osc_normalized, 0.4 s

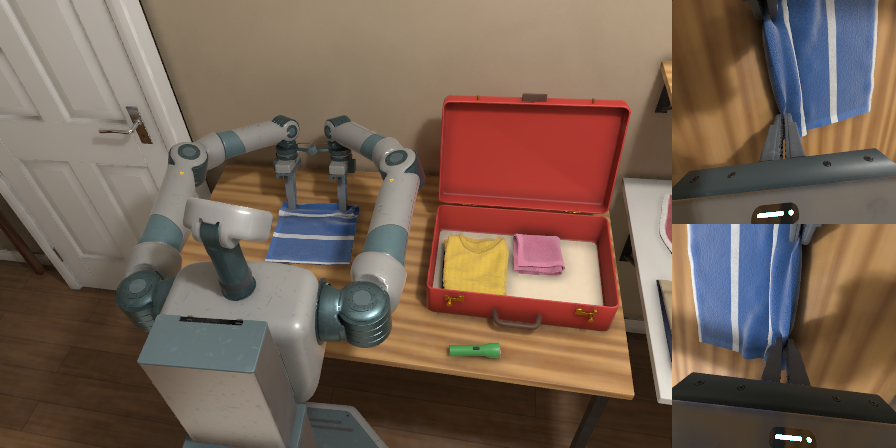R 687 -75 785, -29 0 -96, 96 -2 -29, 8. L 689 93 784, -29 1 -96, -96 2 29, 5. Base. Camera -578 -393 2050, 67 19 -72, 15 -98 -11

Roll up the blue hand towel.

[-0.035, -0.006, 0.106, -0.005, -0.283, 0.000, 0.91, -0.041, -0.006, 0.115, 0.000, -0.288, -0.011, 1.00, 0.000, 0.000, 0.000]
